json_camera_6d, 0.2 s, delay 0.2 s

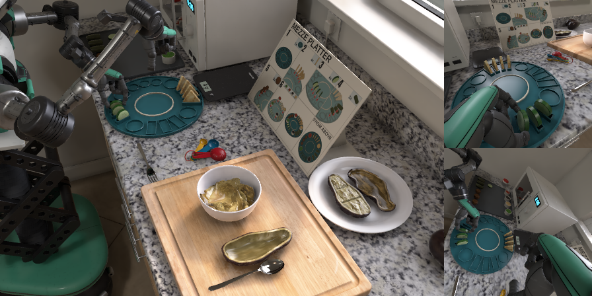R -177 -228 1264, 0 74 67, 12 -67 74, 29, tips 16 16 107, 16 78 108, 6 43 75, -10 41 66, -21 39 59. L -347 -149 1551, 15 97 19, -97 18 -18, 23, tips 14 -20 125, 15 -72 125, 7 -45 66, -10 -42 59, -22 -41 54. Base. Camera 973, 0 -74 -67
{"right": {"position": [-0.177, -0.228, 1.264], "rotation": [-0.993, -0.079, 0.089, 0.119, -0.666, 0.736], "gripper": 0.029, "thumb": [0.016, 0.016, 0.107], "index": [0.016, 0.078, 0.108], "middle": [0.006, 0.043, 0.075], "ring": [-0.010, 0.041, 0.066], "little": [-0.021, 0.039, 0.059]}, "left": {"position": [-0.347, -0.149, 1.551], "rotation": [0.211, 0.154, -0.965, -0.966, 0.184, -0.182], "gripper": 0.023, "thumb": [0.014, -0.020, 0.125], "index": [0.015, -0.072, 0.125], "middle": [0.007, -0.045, 0.066], "ring": [-0.010, -0.042, 0.059], "little": [-0.022, -0.041, 0.054]}, "base": [0.000, 0.000, 0.000]}

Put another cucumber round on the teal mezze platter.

{"right": {"position": [-0.177, -0.228, 1.264], "rotation": [-0.993, -0.079, 0.089, 0.119, -0.666, 0.736], "gripper": 0.029, "thumb": [0.015, 0.017, 0.107], "index": [0.016, 0.078, 0.108], "middle": [0.006, 0.043, 0.074], "ring": [-0.010, 0.041, 0.065], "little": [-0.021, 0.039, 0.059]}, "left": {"position": [-0.347, -0.148, 1.552], "rotation": [0.208, 0.125, -0.970, -0.966, 0.183, -0.184], "gripper": 0.008, "thumb": [0.015, -0.026, 0.124], "index": [0.016, -0.066, 0.125], "middle": [0.007, -0.045, 0.066], "ring": [-0.010, -0.042, 0.059], "little": [-0.021, -0.041, 0.053]}, "base": [0.000, 0.000, 0.000]}
